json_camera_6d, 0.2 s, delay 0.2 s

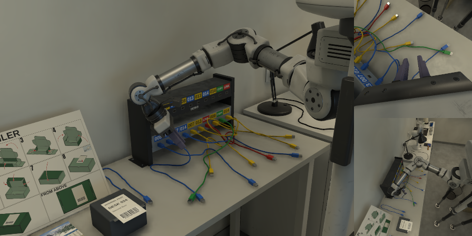R 15 85 1276, 60 73 33, 4 38 -92, 24. Camera 1457, -3 -93 -38
{"arm": {"position": [0.015, 0.085, 1.276], "rotation": [0.799, -0.568, -0.199, 0.042, 0.383, -0.923], "gripper": 0.024}}

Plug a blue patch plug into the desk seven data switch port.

{"arm": {"position": [-0.035, 0.119, 1.232], "rotation": [0.715, -0.411, -0.566, -0.447, 0.353, -0.822], "gripper": 0.024}}
